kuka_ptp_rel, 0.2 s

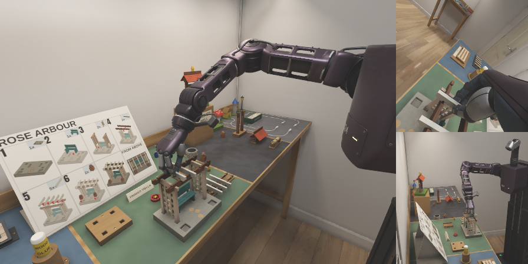R joints 102 18 -120 90 104 -27 0, 516 68 169, -2 2 -100, 41 91 1, 1, tips 13 32 104, 20 45 106, 6 47 105, -8 35 48, -17 33 45. Torso joints 742. Base. Camera 285 479 471, 33 -86 -38, -94 -35 -3

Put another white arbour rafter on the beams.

PTP_REL {A1 -0.51, A2 -0.01, A3 -0.10, A4 -0.14, A5 -0.53, A6 0.27, A7 0.12}
GRIP(0.0)
